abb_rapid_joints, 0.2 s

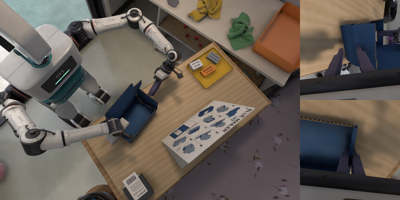R joints 115 9 -122 73 -57 73 55, 529 -54 37, 1 0 -100, -5 -100 0, 8. L joints 99 52 -100 69 -39 80 9, 540 223 100, -3 -71 -71, -4 -70 71, 40. Torso joints 208. Base. Camera 698 -98 1113, -13 27 -95, 82 57 5
T_ROB_R: MoveAbsJ [114.8,8.7,-122.5,73.0,-57.4,72.7,54.8], vmax, fine, tool0;
T_ROB_R: g_MoveTo 8.2;
T_ROB_L: MoveAbsJ [99.4,51.5,-100.3,68.5,-39.1,79.9,9.2], vmax, fine, tool0;
T_ROB_L: g_MoveTo 40.1;
Set_torso [208.2];
Set_base [0.0,0.0,0.0];

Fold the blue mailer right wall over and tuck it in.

T_ROB_R: MoveAbsJ [114.0,8.5,-122.6,72.6,-57.3,72.4,54.7], vmax, fine, tool0;
T_ROB_R: g_MoveTo 4.4;
T_ROB_L: MoveAbsJ [99.6,50.1,-99.9,71.5,-39.5,77.0,12.6], vmax, fine, tool0;
T_ROB_L: g_MoveTo 40.3;
